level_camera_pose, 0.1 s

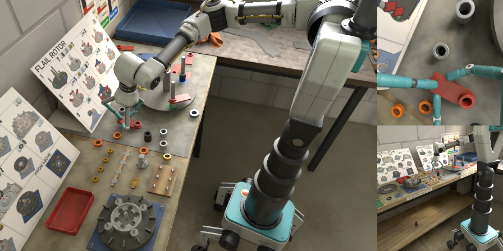R -210 826 764, -19 98 4, 95 19 -24, 25, tips 0 -11 159, 22 5 165, -22 5 165. Base. Camera 1624, 4 73 68, 100 -5 0
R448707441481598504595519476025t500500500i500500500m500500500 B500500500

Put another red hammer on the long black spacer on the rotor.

R448701441482598505595519476010i483497492m518497492
